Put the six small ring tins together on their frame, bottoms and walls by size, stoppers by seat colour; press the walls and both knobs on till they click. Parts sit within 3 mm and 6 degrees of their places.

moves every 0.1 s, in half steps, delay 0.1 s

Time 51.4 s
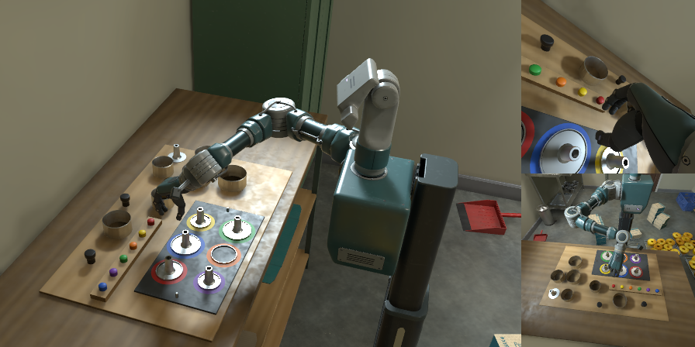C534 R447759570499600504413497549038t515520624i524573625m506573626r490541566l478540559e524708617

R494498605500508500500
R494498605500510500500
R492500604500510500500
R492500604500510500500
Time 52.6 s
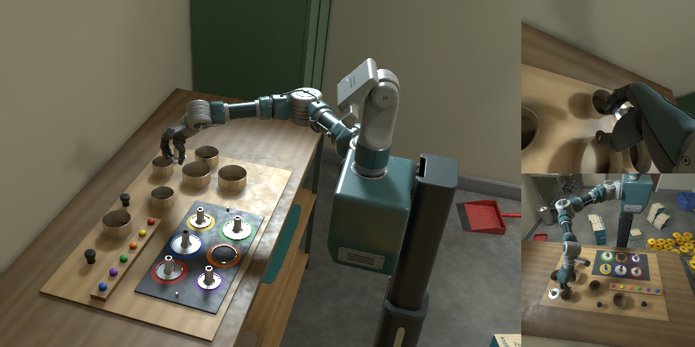C534 R441759641500600501425499566038t515520624i524573625m506573626r490541566l478540559e544705630

R493500601500508500500
R494502592502508501500
R495506580501508503500
R496512560
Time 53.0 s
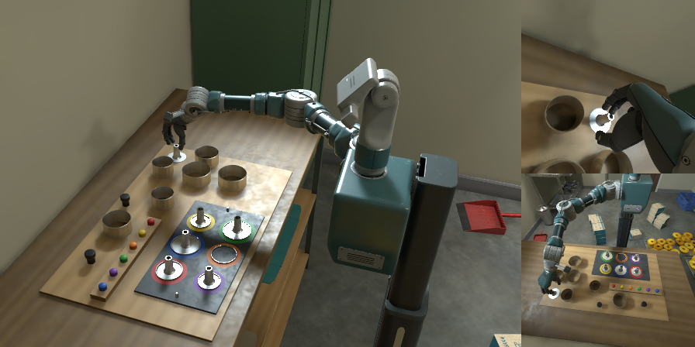C534 R439760663500600500429500571038t515520624i524573625m506573626r490541566l478540559e540706628

R498514539500504500500
R501508517
hold
hold
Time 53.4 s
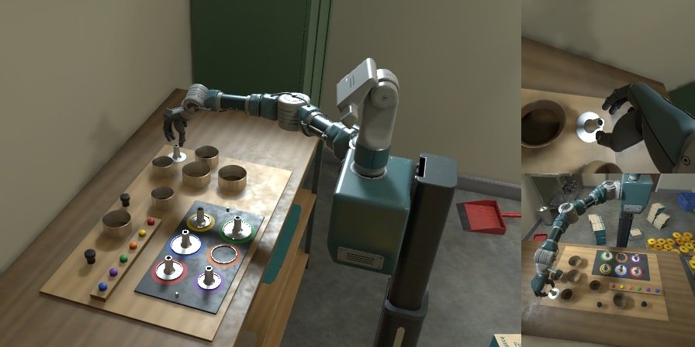C534 R439762671500600499431500573038t515520624i524573625m506573626r490541566l478540559e535707625

hold
hold
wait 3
R504512495t500505500i499494500m500495500
R504526495
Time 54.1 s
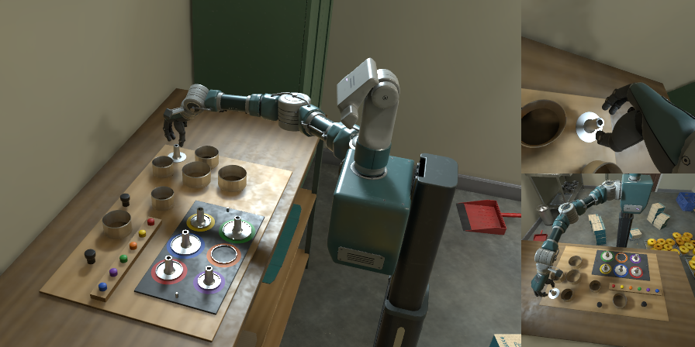C534 R439763671500600500431500573036t515521624i524572626m506572626r490541566l478540559e535707626

R503532497t500505500i500494500m500495500
R503526497t500504500i500494500m500495500
Rt500504500i500495500m500495500
R503502497t500504500i500494500m500495500
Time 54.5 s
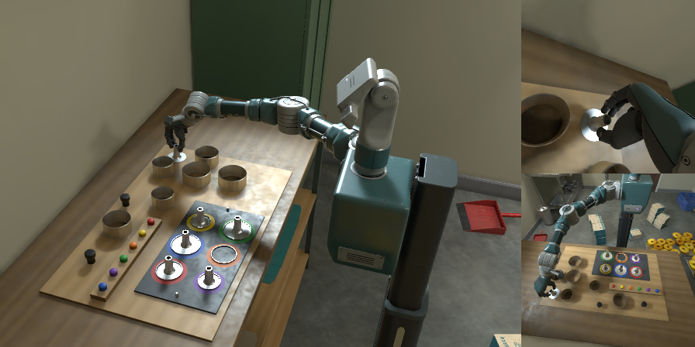C534 R439769671500600500431500573024t515527624i524564626m506566626r490541566l478540559e535710625

Rt500504500i500494500m500494500
Rt500504500i500494500m500494500
Rt499500500i500499500m500494500
Rt500499500m500494500
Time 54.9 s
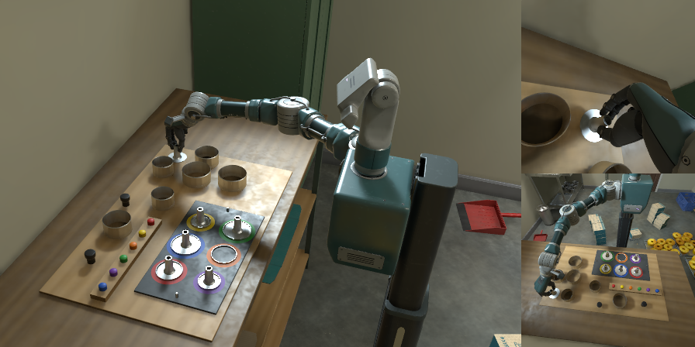C534 R439769671500600500431500573015t515530625i524559626m506559626r490541566l478540559e534710625

Rm500494499
R501494496t501507499i499495499m500499499r500500499
R502474494t501513497i499493498m500499498r500500497l501500498
R506452489t500510498i499495499m500500499
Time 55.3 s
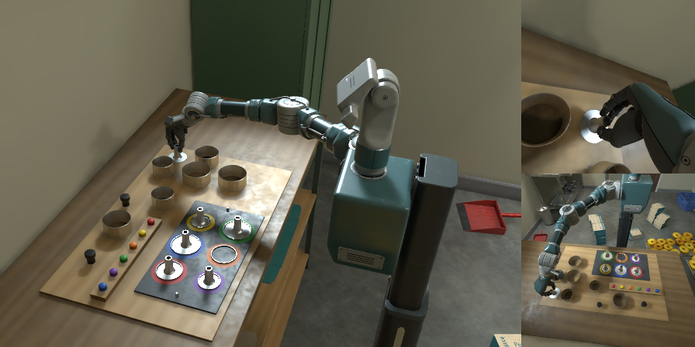C534 R439767670500600500431500573013t515530625i524558626m506557625r490541565l478540559e535709625

R514432471502498501500i499495498m500498498r500500497l501500497
R523426447500496500500t501509497i499494498m500496498r500500497
R531438424500496500500t502511497i499493498l500500498
R536460407500494500500t502512497i499492498m500495498r500500497l500500498
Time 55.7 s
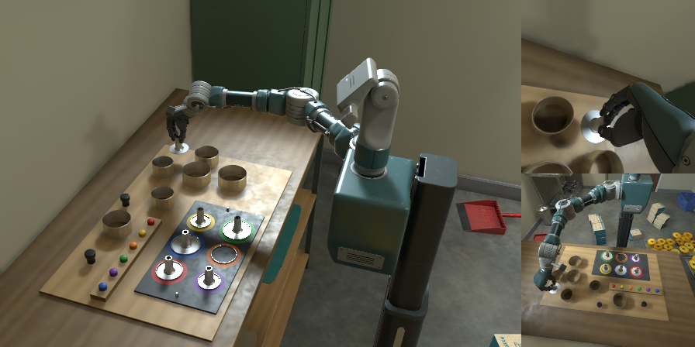C534 R443753660499600501430499571012t515531624i524559626m506557625r490541562l479540556e544703631

R539480397500494500500t502513496i498492497l500501498
R540492395498494499500i498491497m500494498r500500497l501501498
R540498395498492499500l500501498
R540500395498492499500t502513496r500501497l500501498
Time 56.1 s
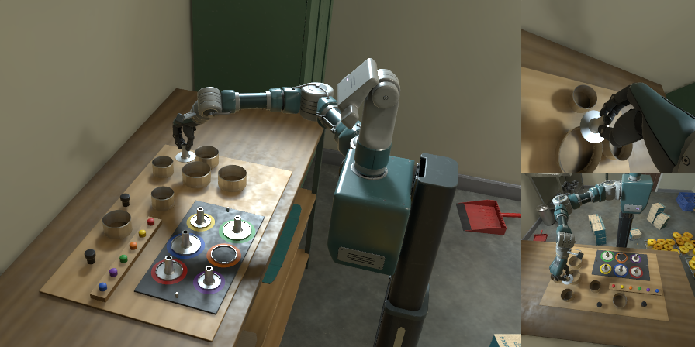C534 R450751641499600501427499568012t515531624i524558626m507557625r490541559l479541553e551702634

R540500395499494497500
R540500393499494497500
R538502393498492499500r499501499l500501499
R540502395498492499500
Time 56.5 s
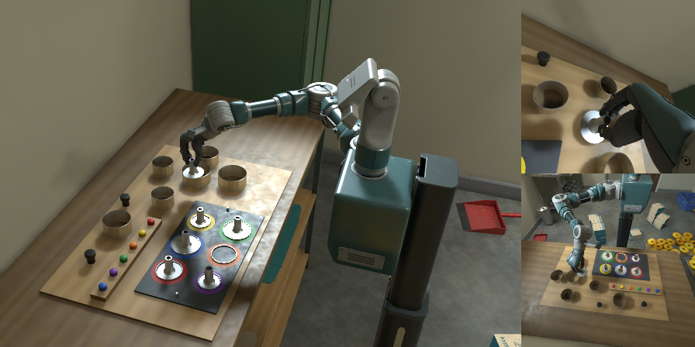C534 R459751619499600501423499564012t515531624i524558626m507557626r490541557l478541552e556702635

R540500395501494498500e490496499
R540500395501494498500
R540500395498494499500
R539500397498492499500
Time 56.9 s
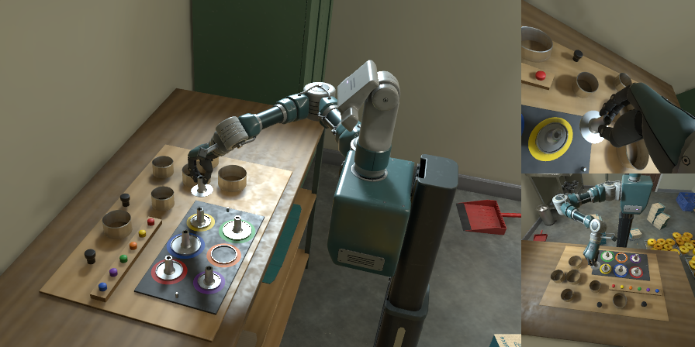C534 R467751597499600501420499561012t515531624i524558626m507557626r490542556l478542551e553702634

R539500397501492498500
R540500395501494498500
R540500395500494500500
R539502397498492499500
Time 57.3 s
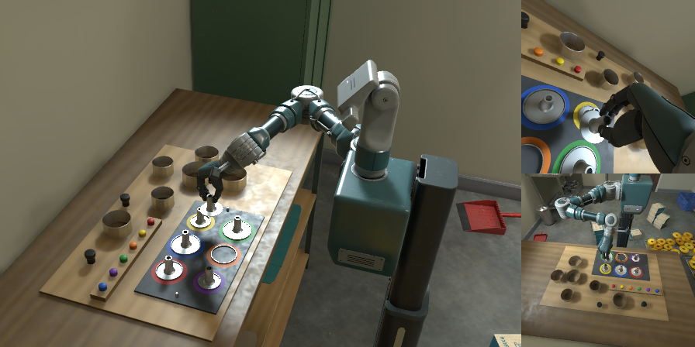C534 R476751575499600501417499556012t515531624i524558626m507557626r490542556l478542551e544704631

R539508397499494497500
R538516401501494498500
R531532415500494500500e437506453
R525546435e450490461
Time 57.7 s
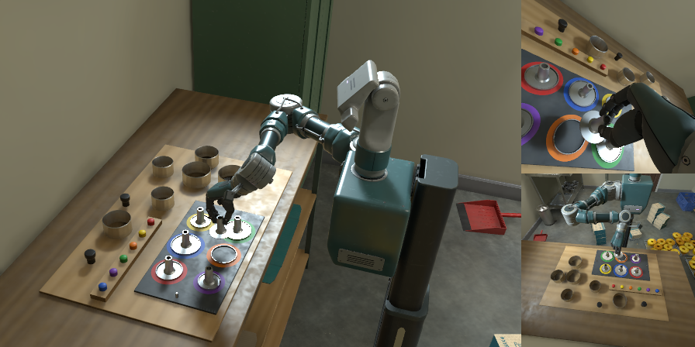C534 R485756552499600500414499552012t515531624i524558626m507557626r490542556l478542551e525707619

R516546463500498500500e469490473
R507540483e488504490
R503524497t503513496r500501499e500504500
hold
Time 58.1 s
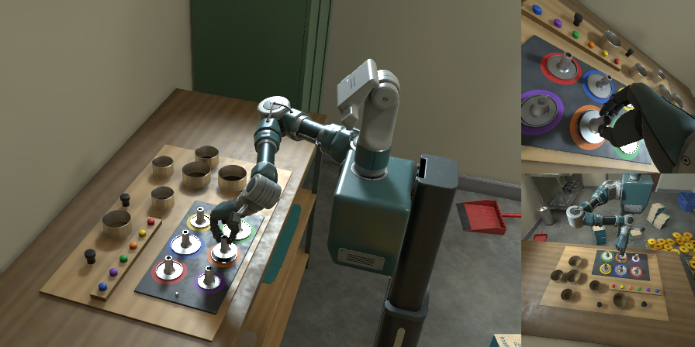C534 R487764547500600500414499551012t515531624i524558626m507557626r490542556l478542551e521706615

hold
hold
R501504498499500508500
R500512500501500515500
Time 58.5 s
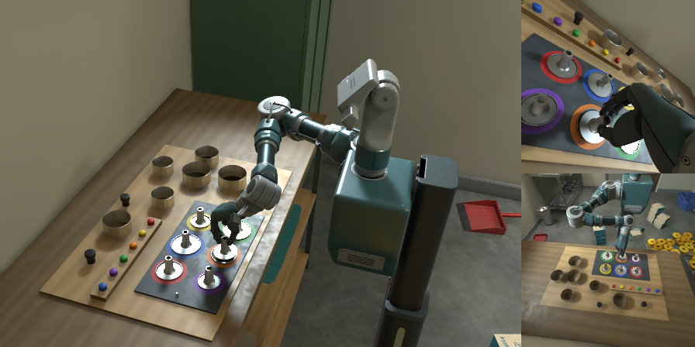C534 R487764547499600500414499551012t516531624i524558626m507556625r490543556l478542551e521706615

R502514501501500511500
R501514498
R501512498
R501508498i498490496
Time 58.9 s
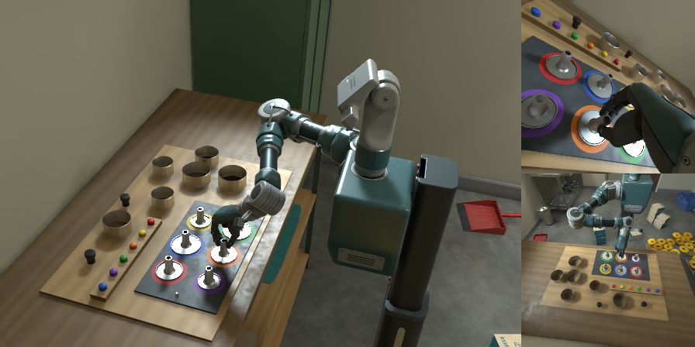C534 R486767548493600500414493551012t516531624i524558626m507556625r490543556l478542551e522709615

hold
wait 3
R501500498
hold
hold
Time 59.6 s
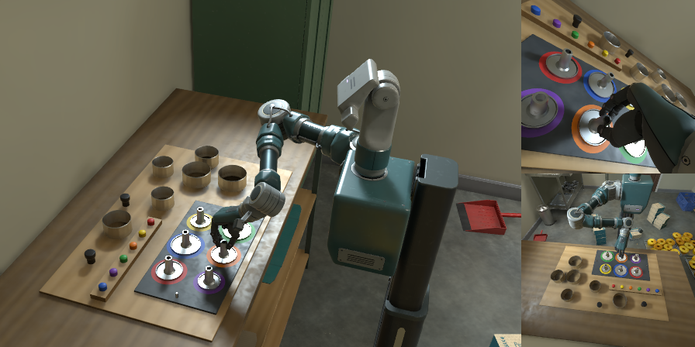C534 R486768548493600500414493551011t516531624i525558626m507556625r490543556l478542551e522709615

R503502499t501510498i498493498m499497498
R503504499t500503499i499498499m500499499
Rt500499500i500501500m500501500
R501504498502500501500t500499500i500501500
Rt500498500i500501500m500502500
Rt500498500i500502500m500503500
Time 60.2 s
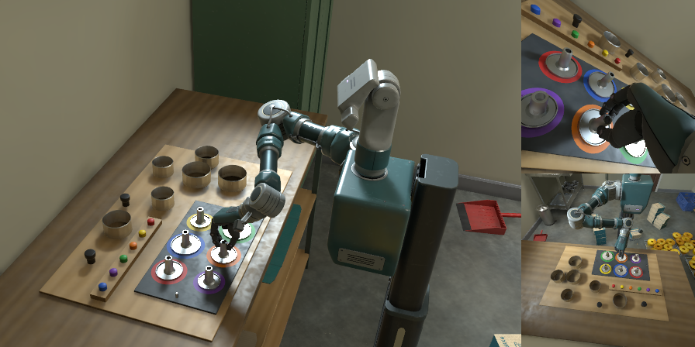C534 R486769548492600501414493551015t516529624i525560626m506557625r490543556l478542551e522709615

Rt500495500i500507500m500508500r500499501l500499501
R503496499t500490500i499513500m500514500r500499502l501498504
R503476503t500486500i499516499m500517500r500500505l500499503
R502456513500502500500t499483500i499517499m500518500r500499504l501498505
